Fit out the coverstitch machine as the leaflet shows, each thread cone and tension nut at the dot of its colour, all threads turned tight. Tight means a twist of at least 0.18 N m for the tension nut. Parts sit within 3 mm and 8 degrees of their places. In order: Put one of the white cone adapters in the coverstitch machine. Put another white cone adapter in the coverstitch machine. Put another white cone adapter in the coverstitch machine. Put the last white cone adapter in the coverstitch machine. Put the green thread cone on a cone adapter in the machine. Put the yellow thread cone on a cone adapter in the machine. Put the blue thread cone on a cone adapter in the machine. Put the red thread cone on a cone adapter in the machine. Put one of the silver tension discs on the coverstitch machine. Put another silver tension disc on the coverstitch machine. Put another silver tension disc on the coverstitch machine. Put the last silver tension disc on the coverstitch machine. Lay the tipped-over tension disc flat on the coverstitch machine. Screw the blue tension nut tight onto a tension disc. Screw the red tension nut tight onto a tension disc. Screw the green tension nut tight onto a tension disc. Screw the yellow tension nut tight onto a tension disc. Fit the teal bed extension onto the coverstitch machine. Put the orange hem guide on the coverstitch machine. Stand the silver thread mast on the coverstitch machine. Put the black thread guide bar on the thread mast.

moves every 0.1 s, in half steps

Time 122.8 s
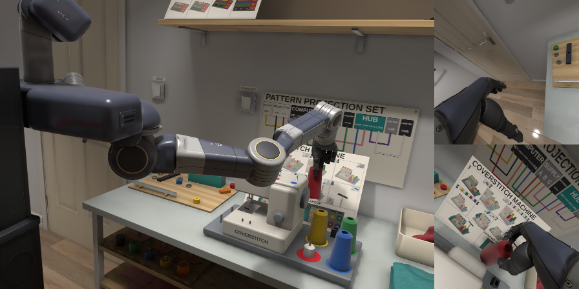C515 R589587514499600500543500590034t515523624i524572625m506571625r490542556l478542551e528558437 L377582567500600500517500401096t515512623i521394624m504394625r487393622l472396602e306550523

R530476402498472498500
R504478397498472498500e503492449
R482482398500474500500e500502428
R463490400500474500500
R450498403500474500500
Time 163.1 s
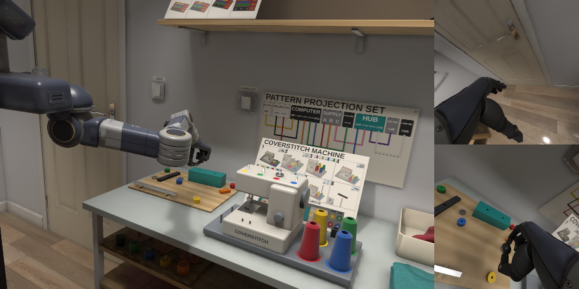C515 R485609573500600500561500579011t517529606i518564608m507545563r490542556l478542551e471562470 L322582621500600500516500401096t515512623i521394624m504394625r487393622l472396602e251550577

R559460419498476502500e483494427
R561460419498478500500e482498441
R560460421500478500500e483498449
R559462419500478500500e484500460
R559460419500480500500e487500468
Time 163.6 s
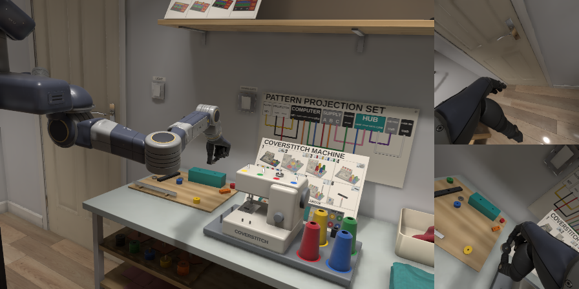C515 R504597548500600500541500591011t517529606i518564608m507545563r490542556l478542551e466561453 L322582621500600500516500401096t515512623i521394624m504394625r487393622l472396602e251550577

R559460419500480500500e491494477
R559458421498480500500e493490486
R559458421498484500500e500484498
R557460420500486500500e502482500
R556462424500486500500e505476507
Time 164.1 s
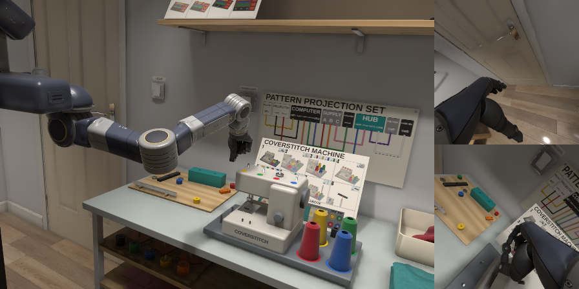C515 R519587528499600500527500596011t517529606i518564608m507545563r490542556l478542551e465558449 L322582621500600500516500401096t515512623i521394624m504394625r487393622l472396602e251550577

R550468429498488498500
R539482445
R525496462500498500500
R510500482
hold
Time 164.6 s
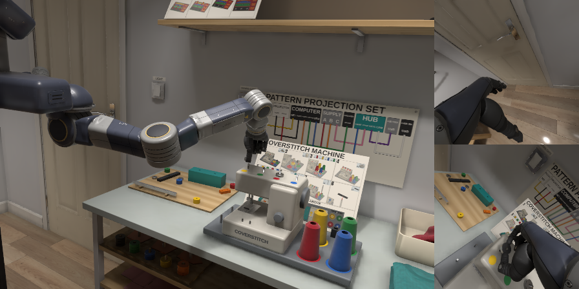C515 R531582513500600500520500598011t517529606i518564608m507545563r490542556l478542551e466555451 L322582621500600500516500401096t515512623i521394624m504394625r487393622l472396602e251550577

R498498500498500500500
hold
hold
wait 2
R496498499
R494496501
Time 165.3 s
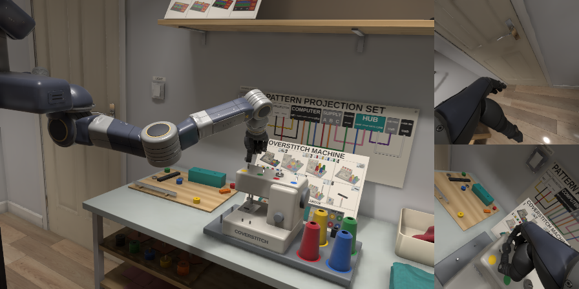C515 R531582513500600499520501598011t517529606i518564608m507545563r490542556l478542551e466555451 L322582621500600500516500401096t515512623i521394624m504394625r487393622l472396602e251550577

hold
hold
hold
R498500498
R500506500
R500508500
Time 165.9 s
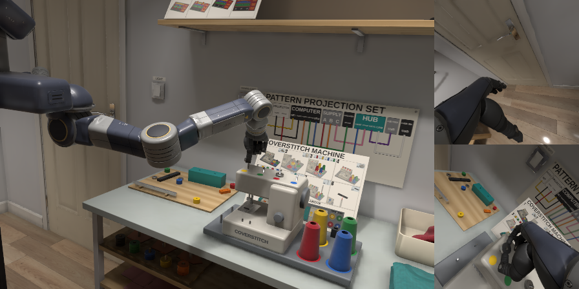C515 R531583514500600499520501598011t517529606i518564608m507545563r490542556l478542551e466555451 L322582621500600500516500401096t515512623i521394624m504394625r487393622l472396602e251550577

R500508500
R500508500i501494497r500501499
R500510502
R498510502
R498508500
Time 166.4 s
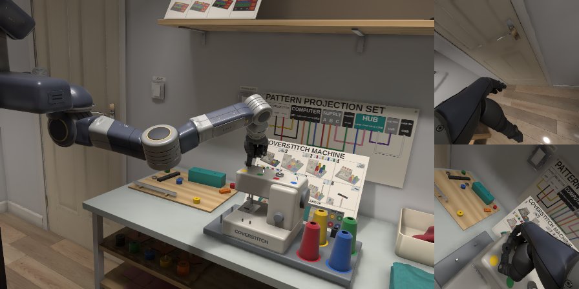C515 R531586514500600499520501598011t517529607i518563608m507545563r490543556l478542551e466557452 L322582621500600500516500401096t515512623i521394624m504394625r487393622l472396602e251550577

R497508497
R497508497
R496508499
R496508499t500501500i500497499
R498506498t501500500i500499500
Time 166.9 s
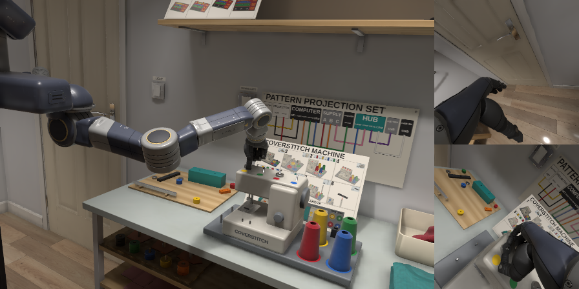C515 R531589514500600500520501598011t517529607i518564608m507545563r490543556l478542551e466559451 L322582621500600500516500401096t515512623i521394624m504394625r487393622l472396602e251550577

Rt500498500i500502500
Rt500497500i500503500
R496498499t499496500i500504499
Rt499494500i499507500m500499503r500499502l500499501
Ri499506500m500499507r500497503l501497503
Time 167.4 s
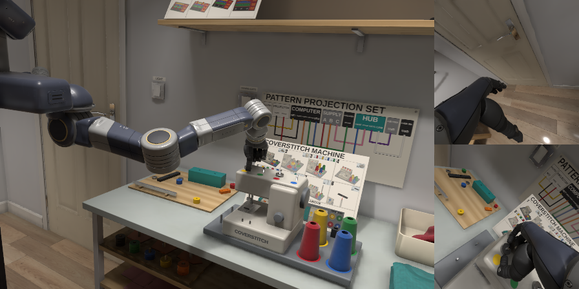C515 R531589514500600499520501598020t517523607i517570608m507544565r490542557l478541551e466559451 L322582621500600500516500401096t515512623i521394624m504394625r487393622l472396602e251550577

Rm500498507r500498506l501498505
Rm500500507r500499504
R496492501m500500505l500500502
R495478505500498498500r500501504l500500503
R489474514e503482503
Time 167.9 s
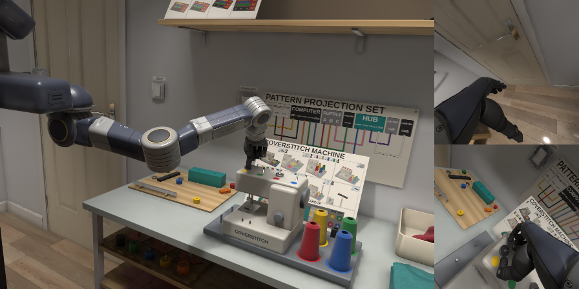C515 R531587515500600500519500598022t517521607i517572608m507544573r490541562l478539556e466558452 L322582621500600500516500401096t515512623i521394624m504394625r487393622l472396602e251550577

R483482523500496498500l500500503
R477494532501494496500r500500502
R470506543503494497500r500499501
R461518555503490497500l501500501
R454528568501486494500
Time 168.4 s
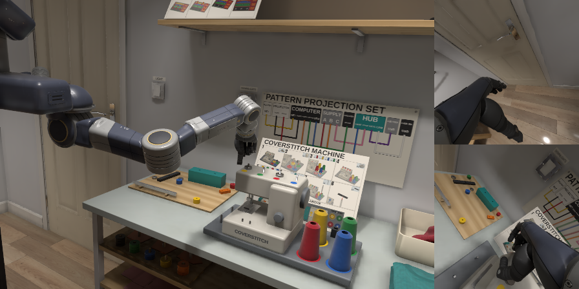C515 R524588525503600501513499599022t517521607i517572608m507544574r490541566l478539559e466560452 L322582621500600500516500401096t515512623i521394624m504394625r487393622l472396602e251550578

R448536577502484492500e503522513
R445536580502482490500
R445536580502480490500
R446534578505478489500
R445532580505478489500e508518530
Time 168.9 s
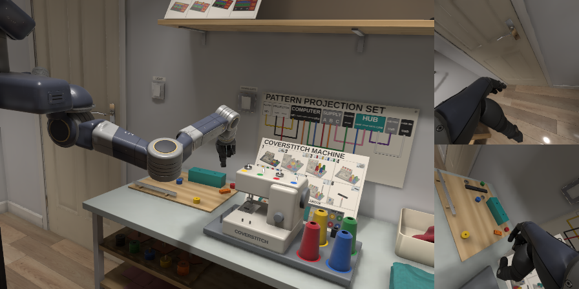C515 R509599550513599505492496600022t517521607i517572608m507544574r490540566l479539560e467567458 L322582621500600500516500401096t515512623i521394624m504394625r487393622l472396602e251550578

R445532580503478488500
R445532580503476488500
R445534580505476489500
R448534579505476489500
R448534579505476489500e506514555
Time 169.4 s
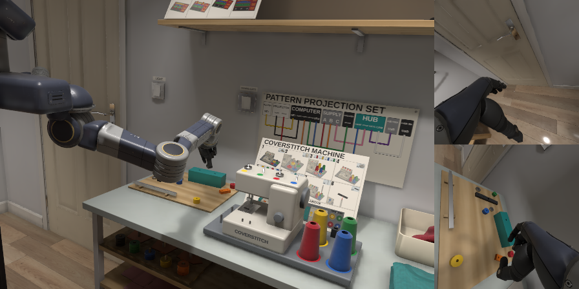C515 R494609574522597512469496595022t517521607i517572608m507544574r490540566l479539560e469572470 L322582621500600500516500401096t515512623i521394624m504394625r487393622l472396602e251550577

R448536579503476488500e504510556
R448536577503478488500e501514562
R448536579505480489500e497516561
R446534578505480489500e495514569
R448532579502480490500e490512572
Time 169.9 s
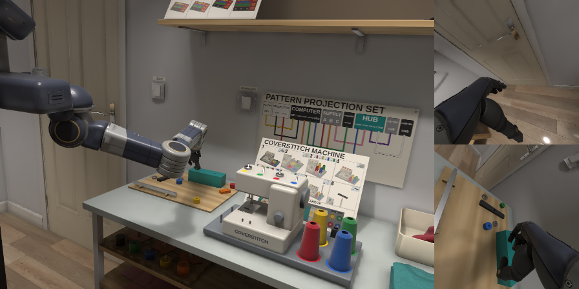C515 R482618594528594518451497587022t517521607i517572608m507544574r490540566l479539560e469576487 L322582621500600500516500401096t515512623i521394624m504394625r487393622l472396602e251550577

R448532579502482492500e486512573
R448536577504484493500e484510574
R451538573504486493500
R462536559504488493500
R476534536503492495500
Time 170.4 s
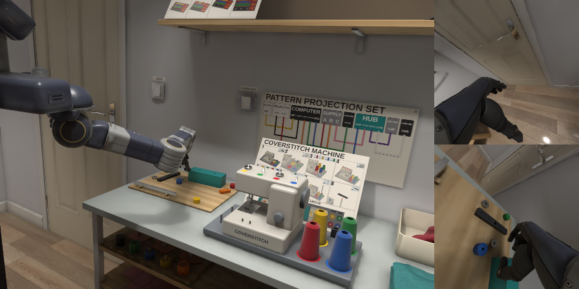C515 R468630616532591525438500579022t517521607i517572608m507544574r490540566l479539560e464579507 L321582621500600500516500401096t515512623i521394624m504394625r487393622l472396602e251550577

R488524516
R495508503
hold
hold
hold
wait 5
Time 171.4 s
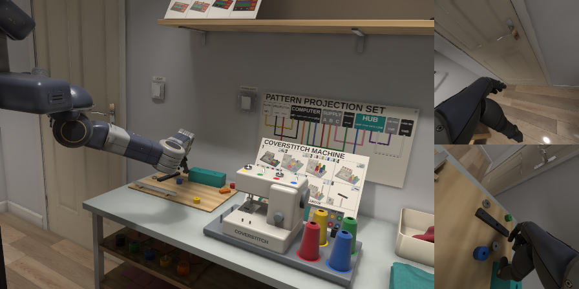C515 R467632617532591526438500578022t517521607i517572608m507544574r490540566l479539560e463581509 L322582621500600500516500401096t515512623i521394624m504394625r487393622l472396602e251550577

R498490500498504500500
R496480499498512498500
R489482502501522496500
R487490501501530496500
R483498502501534496500e503476513
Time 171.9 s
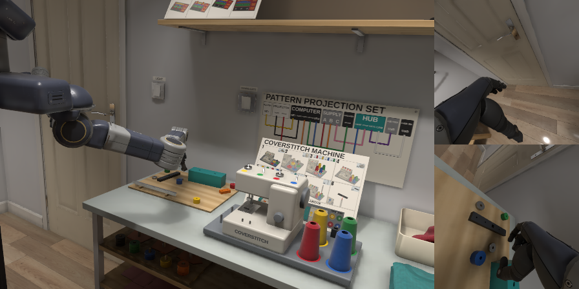C515 R466629618538591520451501587022t517521607i517572608m507544574r490540566l479539560e464577509 L322582621500600500516500401096t515512623i521394624m504394625r487393622l472396602e251550577

R483502504501536494500
R483498504501534494500
R485492505499534496500
R491486504501536496500
R495484503501536494500
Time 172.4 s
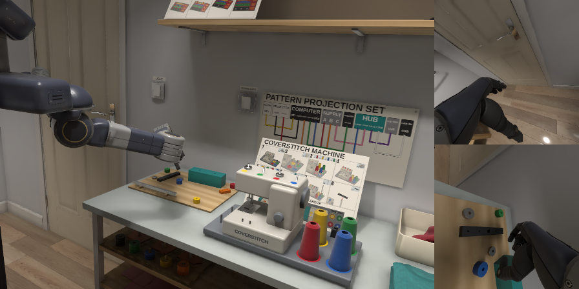C515 R462628619546589507479503598022t517521607i517572608m507544574r490540566l479539560e463574515 L322582621500600500516500401096t515512623i521394624m504394625r487393622l472396602e251550577

R500486502501536494500
R504488501501536496500
R508492500501534496500e482490535
R513496499499534494500e480490536
R513500499499534494500e478494534
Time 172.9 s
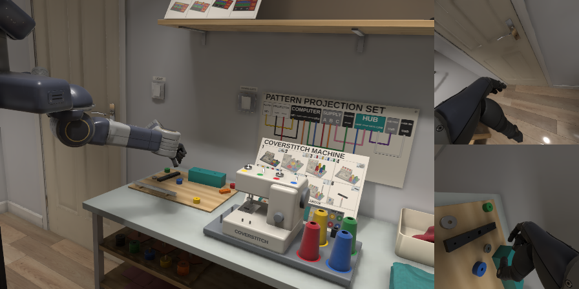C515 R464625619550586490516503599022t517521607i517572608m507544574r490540566l479539560e458572523 L321582621500600500516500401096t515512623i521394624m504394625r487393622l472396602e251550577

R513504499501534496500
R513508499501534494500
R509512496499534494500
R505516495499534496500
R503518497501532496500
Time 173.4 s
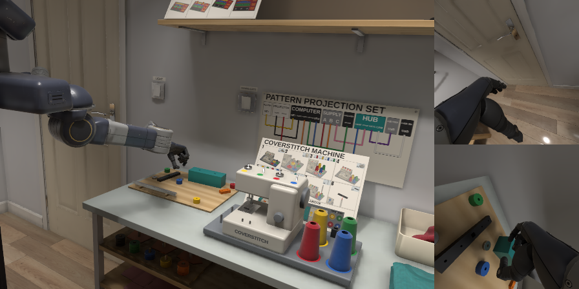C515 R467628618547584473548501588022t517521607i517572608m507544574r490540566l479539560e450573533 L321582621500600500516500401096t515512623i521394624m504394625r487393622l472396602e251550577

R500516498501524496500
R500514498501516496500
R501508496500508498500
hold
hold
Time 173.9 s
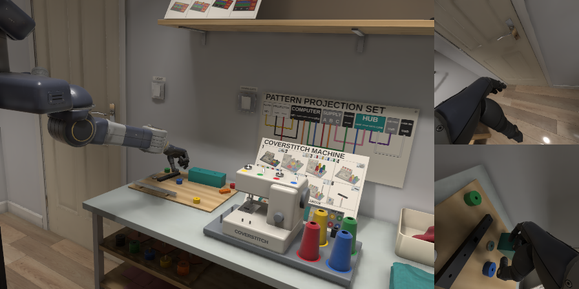C515 R467632618545583467559500580022t517521607i517572608m507544574r490540566l479539560e446574537 L321582621500600500516500401096t515512623i521394624m504394625r487393622l472396602e251550577

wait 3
R502500498
hold
hold
R498498498
hold
R500502498
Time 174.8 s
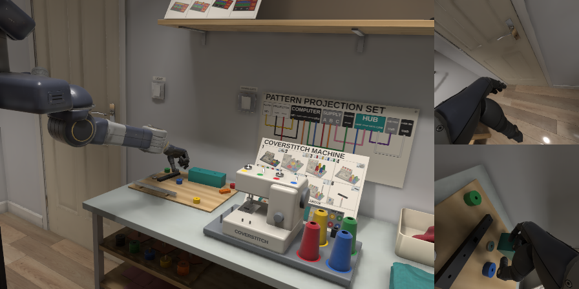C515 R467632618545583467559500581022t517521607i517572608m507544574r490540566l479539560e446574537 L321582621500600500516500401096t515512623i521394624m504394625r487393622l472396602e251550577

R500518498
R498538498
R498544498
R498538498
R500522498
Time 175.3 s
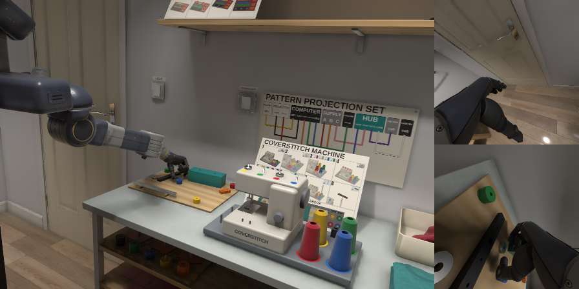C515 R467641618545583467559500581022t517521607i517572608m507544574r490540566l479539560e443579537 L321582621500600500516500401096t515512623i521394624m504394625r487393622l472396602e251550577

hold
hold
hold
R498502498
R498506498e495496505
R498508498
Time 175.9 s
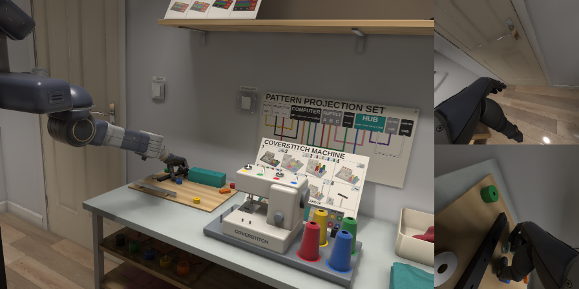C515 R467643618545583467559500581022t517521607i517572608m507544574r490540566l479539560e442579538 L321582621500600500516500401096t515512623i521394624m504394625r487393622l472396602e251550577

R498508498
R499510496
R499510496t501500500
R500498498
Rt501500500
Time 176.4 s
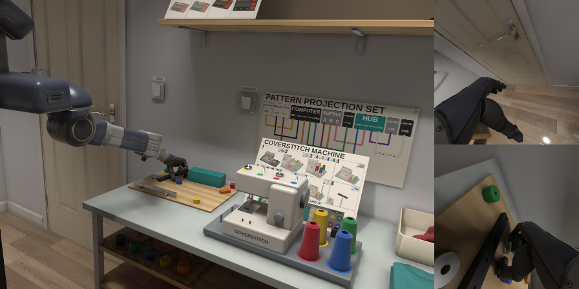C515 R467643618545583468559499581022t516521606i517573608m507544574r490540566l479539560e442579538 L321582621500600500516500401096t515512623i521394624m504394625r487393622l472396602e251550577

hold
hold
hold
hold
R501500494t501508500i501492500
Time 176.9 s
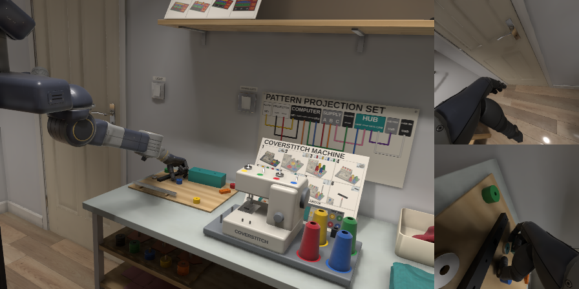C515 R467643618545583467559499581022t517521606i517572608m507544574r490540566l479539560e442579538 L321582621500600500516500401096t515512623i521394624m504394625r487393622l472396602e251550577

R500502492t501512500i501488500
R499502494
Rt500506500i500498500
Rt499496499i500499499
Rt500498498i501496497m500500497r500500497l500500497
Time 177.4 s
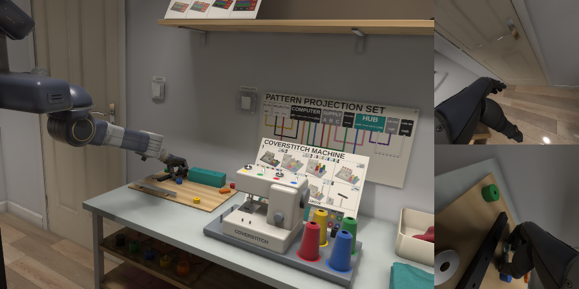C515 R467643618546583467559499581011t517529607i517566608m507544574r490540566l479539560e442579538 L321582621500600500516500401096t515512623i521394624m504394625r487393622l472396602e251550577

hold
Rt501503499i501495499m500500497r500500497l501500497
Rm500500497r500500497l501501498
R498492498m500500497l501501498
R501482496t501503499i501495499m500500497r500500497l500500498
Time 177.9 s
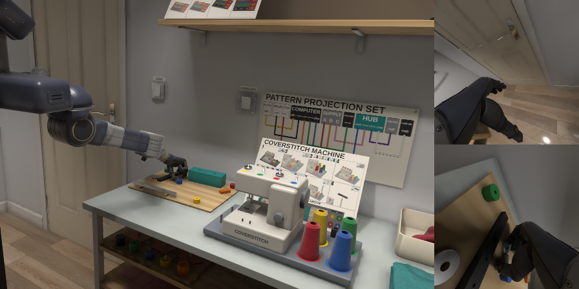C515 R467643617545583467559500581011t517528606i518564607m507544569r490540561l479540555e443579537 L321582621500600500516500401096t515512623i521394624m504394625r487393622l472396602e251550577

R503474495m500500497r500500497l500500498
R504466493t500501500i500497500m500500497l500500498
R510450484i500498500r500501499l500501499
R518434473t499501499m500500501
R531426460r500501501l500500501e547466465
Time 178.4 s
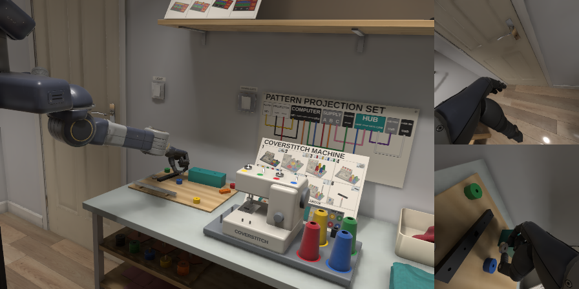C515 R470631614546583467559499581010t518529607i518562608m507544566r490541559l479541553e449575533 L321582621500600500516500401096t515512623i521394624m504394625r487393622l472396602e251550577

R541426446
R549430437
R552438432
R555444428t500502499i500497499
R557448427498500502500t500501499i500498499e541472427
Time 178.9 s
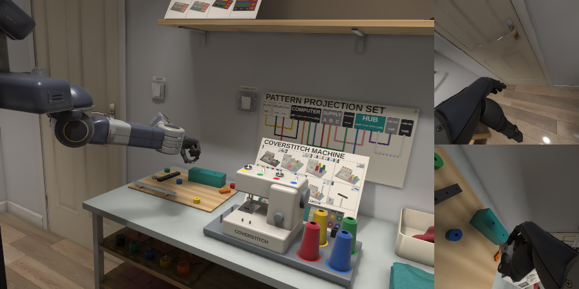C515 R483613597546583468559499581010t518529607i518562608m507544567r490541560l478540554e464568516 L322582621500600500516500401096t515512623i521394624m504394625r487393622l472396602e251550577

R560452425
R560456423
R560458423m500500501r500500501
R560460423e517484424
R560462421e512480427
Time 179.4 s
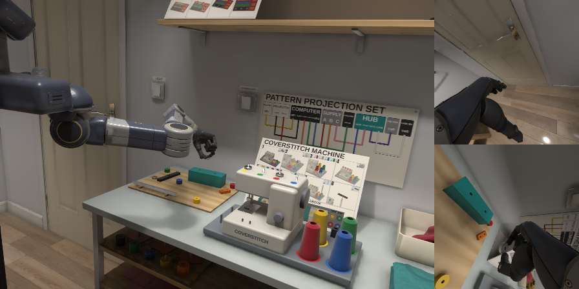C515 R500601576545583467559500581010t518528607i518562608m507544568r490541560l478540554e471562494 L322582621500600500516500401096t515512623i521394624m504394625r487393622l472396602e251550577

R562464422e507486424
R562466422e502490425
R562468422e499492432
R562470422e495492438
R562470422e491492437
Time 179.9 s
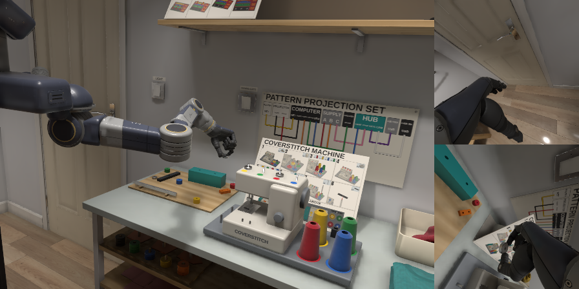C515 R518592555545583467559500581010t518528607i518562608m507544568r490541560l478540554e472559473 L322582621500600500516500401096t515512623i521394624m504394625r487393622l472396602e251550577

R563470420e490488443
R563472418
R563472420
R563474420
R561478417e486492460
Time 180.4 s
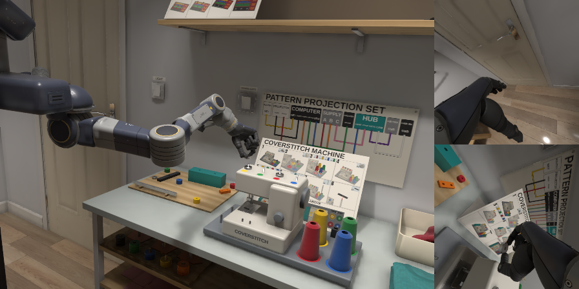C515 R536584532545583467559500581010t518528607i518562608m507544568r490541560l478540554e468557458 L322582621500600500516500401096t515512623i521394624m504394625r487393622l472396602e251550577

R561480417
R561480417t500502498i501497499m500500499r500500499
R559484417t500503498m500500498
R560488415i501496499r500501498l500501499e493496484
R560490415t500504498m500500497r500501498l500501498e494496489
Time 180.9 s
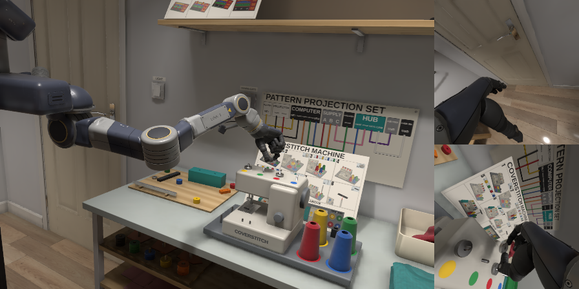C515 R554580509545583467559501581009t518529607i518563608m507544566r490541559l478540554e465556451 L322582621500600500516500401096t515512623i521394624m504394625r487393622l472396602e251550578

R559494419r500501497e498500498
R554500424i500495498m500501498l500501498e503502505
R540506441m500501498r499501498e501506504
R523514462e500508502
R510508482t500502498i501496499
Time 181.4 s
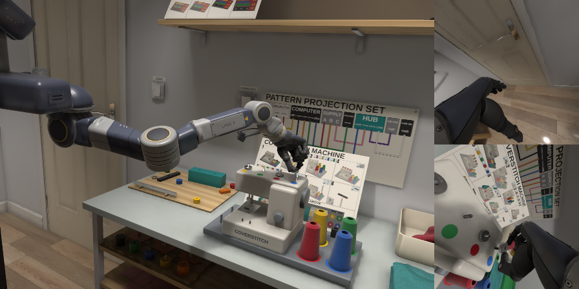C515 R567582491545583467559500581009t518530607i518562608m507545563r490543556l478542551e465557451 L322582621500600500516500401096t515512623i521394624m504394625r487393622l472396602e251550578

Rt499500498i500497499m500500501r500500501l501499501
Rm500500503r500499502l501499502
Rm500499504r500499503
Ri500498499l501499502
hold
